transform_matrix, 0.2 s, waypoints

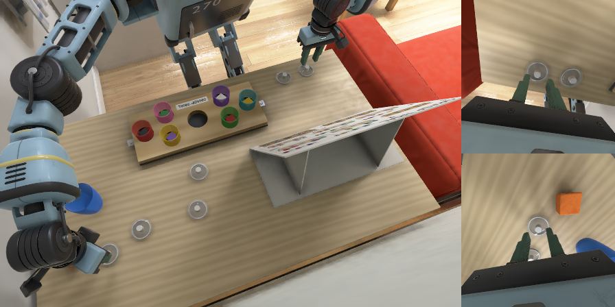R 592 -590 58, -1 0 -100, -80 -59 1, 33. L 334 206 59, -1 -1 -100, -15 -99 1, 34. Base. Camera 784 -329 732, -37 19 -91, 48 88 -1
right matrix: 0.594 -0.804 -0.008 0.592 -0.804 -0.594 0.001 -0.590 -0.006 0.006 -1.000 0.058; gripper: 0.033
left matrix: 0.988 -0.152 -0.006 0.334 -0.152 -0.988 -0.008 0.206 -0.005 0.009 -1.000 0.059; gripper: 0.034
base: 0.000 0.000 0.000

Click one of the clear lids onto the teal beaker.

right matrix: 0.583 -0.812 -0.002 0.592 -0.812 -0.583 -0.005 -0.590 0.003 0.004 -1.000 0.057
left matrix: 0.989 -0.145 -0.005 0.335 -0.145 -0.989 -0.005 0.206 -0.004 0.006 -1.000 0.054
